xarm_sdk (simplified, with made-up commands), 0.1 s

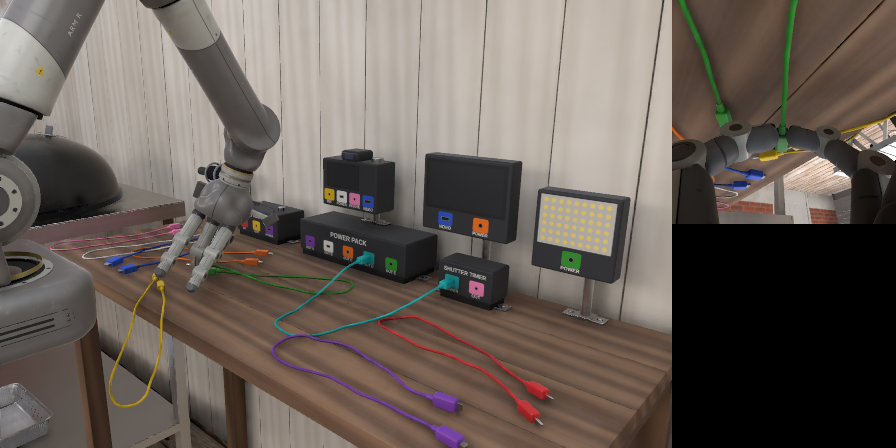R 442 108 40, -26 26 -93, -83 -55 8, 6, tips 0 -17 157, 30 124 157, 0 12 160, -30 125 157. Base. Camera -116 -783 392, 70 67 -25, 69 -72 0
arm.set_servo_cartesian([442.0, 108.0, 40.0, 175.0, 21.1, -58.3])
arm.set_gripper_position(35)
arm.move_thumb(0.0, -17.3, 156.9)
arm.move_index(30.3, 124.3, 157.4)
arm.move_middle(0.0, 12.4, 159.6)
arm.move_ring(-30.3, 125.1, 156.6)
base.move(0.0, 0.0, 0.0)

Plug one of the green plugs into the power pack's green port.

arm.set_servo_cartesian([443.3, 105.1, 48.9, 175.0, 21.1, -56.3])
arm.set_gripper_position(0)
arm.move_thumb(0.0, -6.1, 150.7)
arm.move_index(30.3, 126.5, 155.8)
arm.move_middle(0.0, -6.6, 148.4)
arm.move_ring(-30.3, 126.6, 155.2)
base.move(0.2, 0.0, 0.0)
